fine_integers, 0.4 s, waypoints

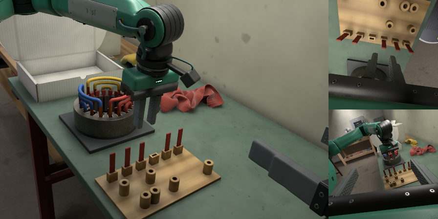R 467 -247 316, 16 99 -7, 98 -16 -12, 110. L 540 105 141, -1 9 -100, -100 2 1, 24. Camera 170 -353 496, 59 64 -48, 76 -64 9
46698,-24686,31622,-14277,-10801,-12046,11000,54001,10504,14098,-21584,22091,1079,2393

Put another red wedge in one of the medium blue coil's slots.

46686,-24697,31624,-14277,-10812,-12053,11000,53921,9655,11896,-21552,22094,991,2393
